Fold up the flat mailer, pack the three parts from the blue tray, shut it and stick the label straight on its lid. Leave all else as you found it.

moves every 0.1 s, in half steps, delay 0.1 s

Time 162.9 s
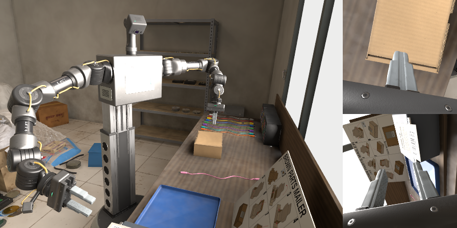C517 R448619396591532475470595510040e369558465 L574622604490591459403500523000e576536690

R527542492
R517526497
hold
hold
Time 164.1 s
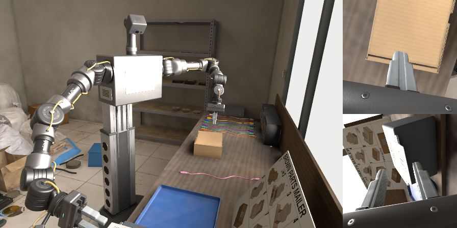C517 R459629390592531475471595510040e387574465 L574622604490591459403500523000e576536690

R517506497
hold
hold
hold
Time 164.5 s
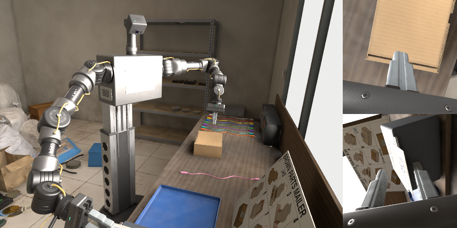C517 R463631389592531475471595510040e392577465 L574622605490591459403500523000e576536690

hold
R500500500500500500460
hold
hold
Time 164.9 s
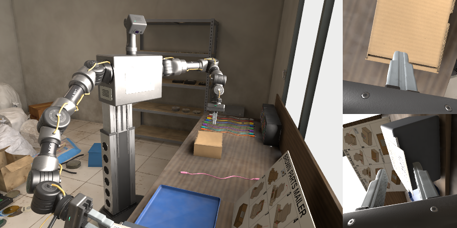C517 R463631389592531474471595510040e391577465 L574622605490591459403500523000e576536690

hold
hold
hold
R501498498501500503500
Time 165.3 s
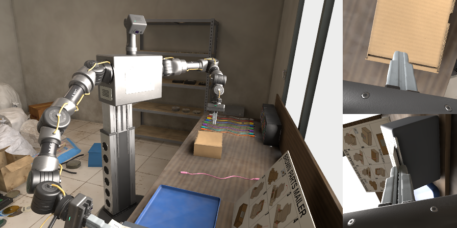C517 R463631389592531474471595510000e392577465 L574622605490591459403500523000e576536690

R506490499504500512500
R507484497507500522500
R507478497511500531500
R506476499512500537500
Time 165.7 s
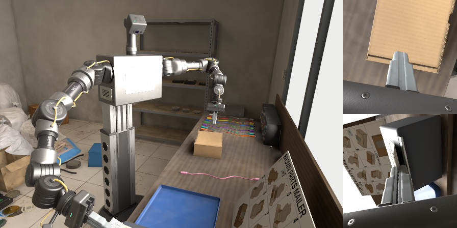C517 R464629388588541476461591513000e390569462 L574622605490591459403500523000e576536690

R509464497509500530500
R512456496505500518500
R515448495
R518440495
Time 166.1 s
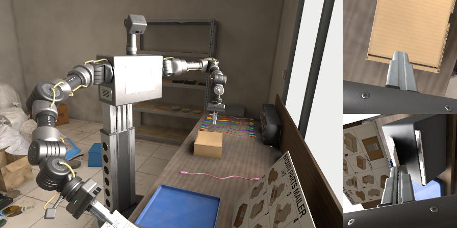C517 R466621387579557478446582518000e390552458 L574622605490591459403500523000e576536690

R520430499
R526424508e486456500
R537438539e471460505
R545460570502498501500
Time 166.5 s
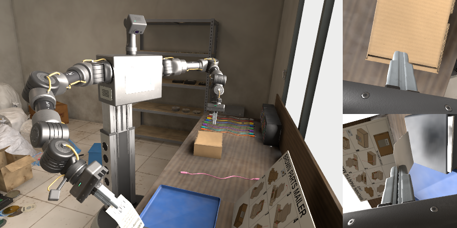C517 R471607388579557478446582518000e388542458 L574622604490591459403500523000e576536690

R548482591
R548494598500498500500
R547502603
R549502604500498500500
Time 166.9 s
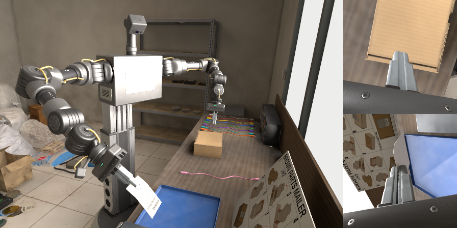C517 R481603407579557479445582518000e381537459 L574622605490591459403500523000e576536690

R550500602e500494500
R550500602500496500500e511492498
R549502604e519492496
R549504604
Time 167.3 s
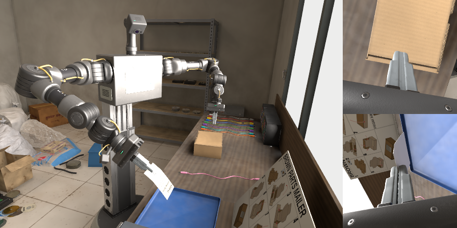C517 R491603429579558480445582517000e381536459 L574622605490591459403500523000e577535690

R548500601501498498500
R549502604
R548502601e553498492
R549502604500498500500
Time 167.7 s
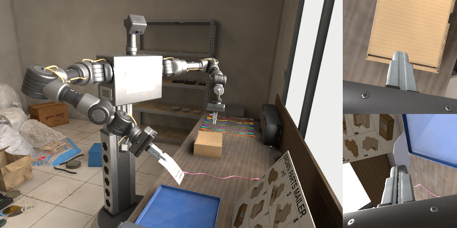C517 R501604450580557481445582517000e387537458 L574622605490591459403500523000e576536690

R550500602500496500500
R548502601
R548502601e589498499
R547502603500498500500
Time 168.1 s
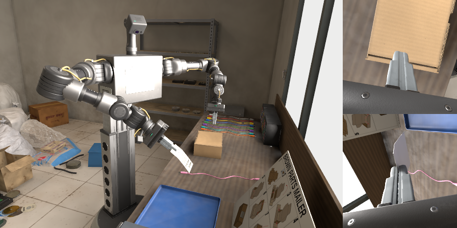C517 R512604471580557482445582516000e401537457 L574622605490591459403500523000e576536690

R548500601
R549500604
R549500604500498500500e618488528
R548502601e625480539
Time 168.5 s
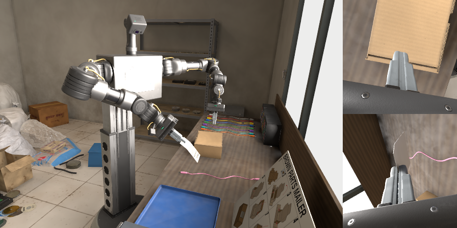C517 R522604493580557483445582515000e422537458 L574622605490591459403500523000e576536690

R548502601500498500500
R547502603
R549500604502498501500
R549500604e629476592
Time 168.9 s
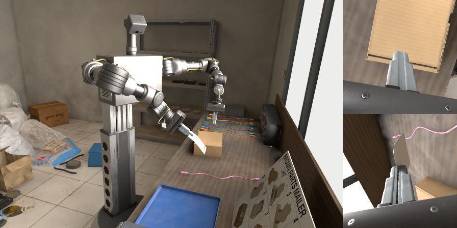C517 R532605514581557484445582515000e449533468 L574622605490591459403500523000e576536690

R548500601e621478604
R548500601500498500500e610486606
R547504603
R544504596
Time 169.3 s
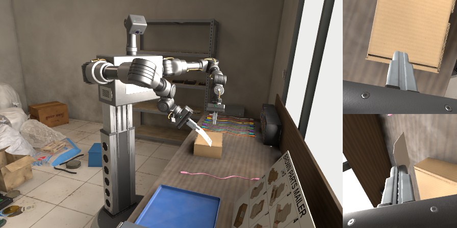C517 R543605535581557485444582514000e473530488 L574622605490591459403500523000e576536690

R538506585
R534510572e547512578
R531512566
R529514562498498499500e528536552
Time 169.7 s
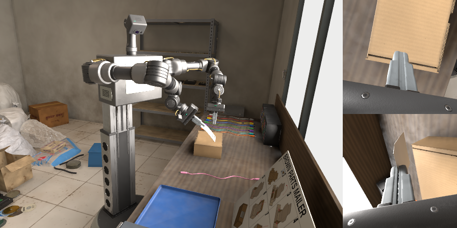C517 R551607553581557485444582514000e487532507 L574622605490591459403500523000e576536690

R529516562e519552544
R528516559e517556540
R529516562e514564540
R527516561e511566538
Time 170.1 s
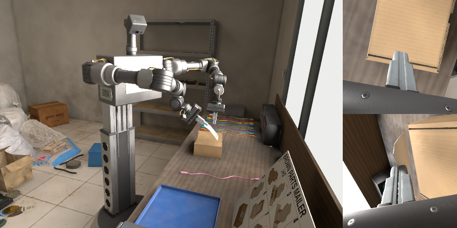C517 R557610565581557486444582513000e492541517 L574622605490591459403500523000e576536690

R524514554e506560535
R519512544e503548528
R511506524e501526517
Re499510504
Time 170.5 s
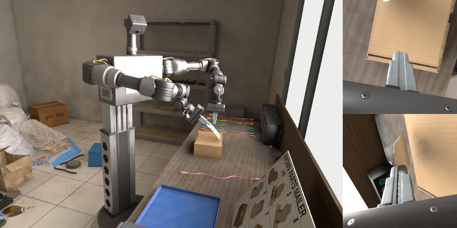C517 R562613576581557486444582513000e493553525 L574622605490591459403500523000e576536690

hold
R498500499
hold
R499506502502498501500
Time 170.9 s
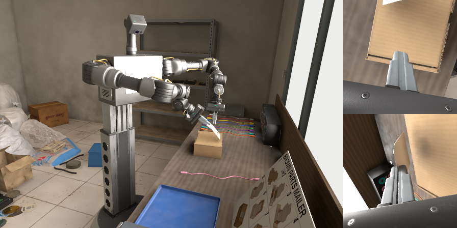C517 R562613576581557486444582513000e493555526 L574622605490591459403500523000e576536690

R494518501503496499500e492520480
R492526502503494499500e484534477
R487530501e483544479
R484528502e482546488
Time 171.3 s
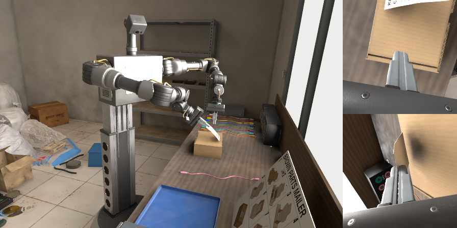C517 R561617577581557489444582513000e492558523 L574622605490591459403500523000e576536690

R482528505e481548492
R482526505e486536493 L497500486
R482528505e492520497 L491500458
R483530503e497510501 L486500431
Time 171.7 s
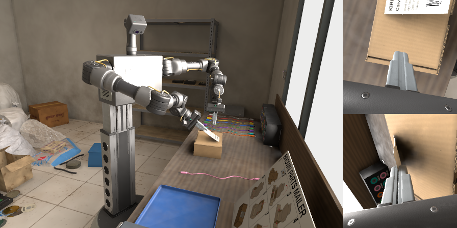C517 R558623578581557489444582513000e489567520 L574622603490591459403500522000e577535689

R486530500e494512501 L482500414
R488530500e492516497 L481502409
R490530501e491516499 L480508410
R493524500e496508499 L484522430
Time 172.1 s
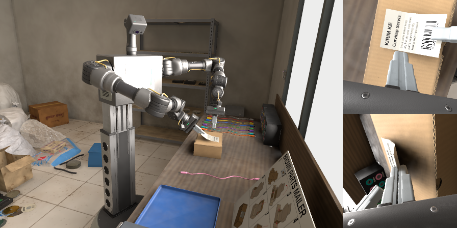C517 R555629578581557489444582513000e487570520 L570622585490591459403500523000e584533672

Re497502501 L490542460
R499502502 L497550486
L498542499
L501530503
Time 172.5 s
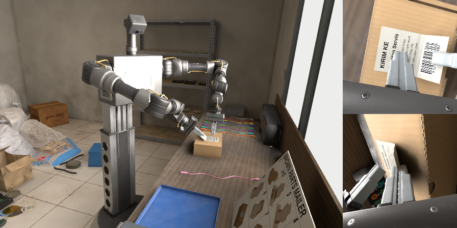C517 R555632578581557489444582513000e487571520 L568631577490591459403500523000e586537660

L500526500
L500520500
L500512500
hold
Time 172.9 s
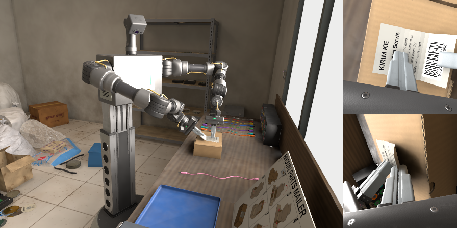C517 R555632578581557489444582512000e487571520 L569634578491591459403500523000e587540659

R499500502502500501500
hold
hold
R499494502503500499513
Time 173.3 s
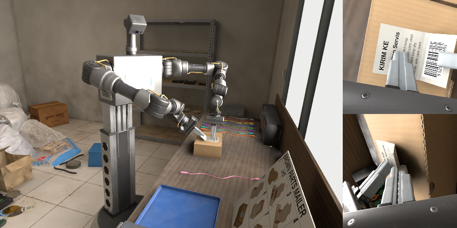C517 R555632578581557488444582512000e487572521 L569634578490591459403500523000e587540659

R497490501
R492488502
R484484502
R473478504
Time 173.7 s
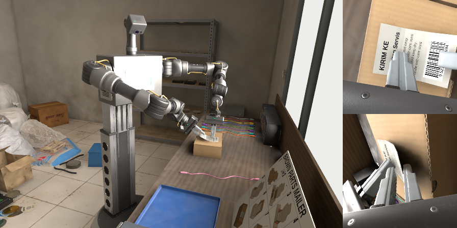C517 R554630578581557488444582513013e486573520 L568634578490590459403500523000e587540659

R469478499
R469474492
R470470480
R478468454
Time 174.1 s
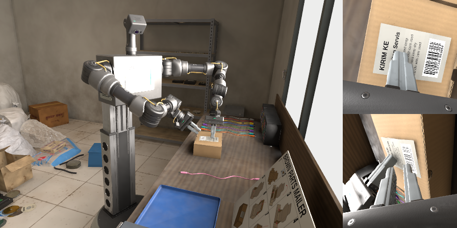C517 R547624578581557489444582513013e481582518 L568634578490590458403500523000e587540659

R487468429 L500508500
R491468415e443538448 L500494500
R491470415e433548456 L493478503
R493474431e441546473 L470466506
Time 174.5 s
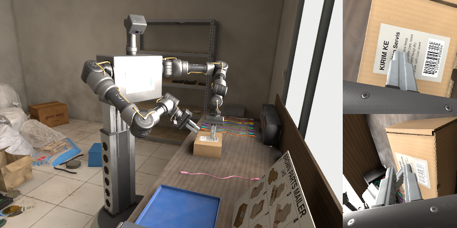C517 R544618564581558489444582513013e470593511 L568634578490591459403500523000e587540659

R491478451e456536488 L444468513e499480502
R495486475498500499500e476520496 L440484515
R498496492 L452504511
L474524507
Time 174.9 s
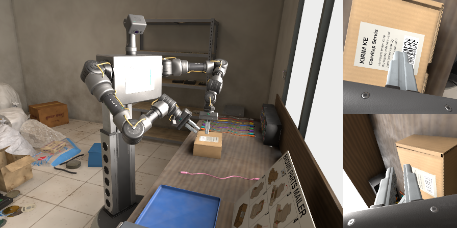C517 R542614555581557489444582513013e461601507 L558629580491591459403500522000e586537660

L492534502
L500532500
L498522499
L497510501
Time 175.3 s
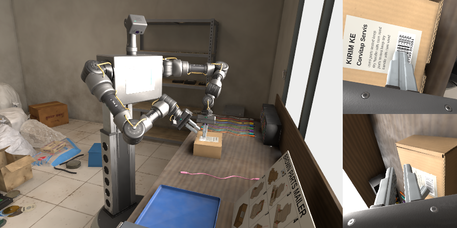C517 R543615555581557489444582513013e461601507 L556635580490591459403500523000e587541658

hold
hold
hold
R497494476500500500537e476524503 L500488500502500501540
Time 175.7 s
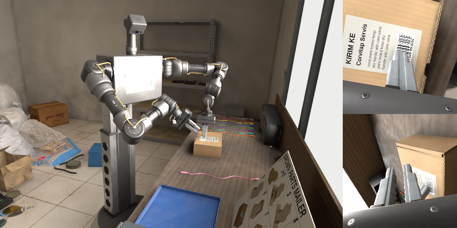C517 R543614555581557489444582513013e461600507 L556635580491591459403500522000e587541659

R491486456e455548514 L499466504500500500540
R488488453e452552521 L505450522500500500540
R489488462e462542528 L509448549500500500537
R491488470e470540538 L514454574
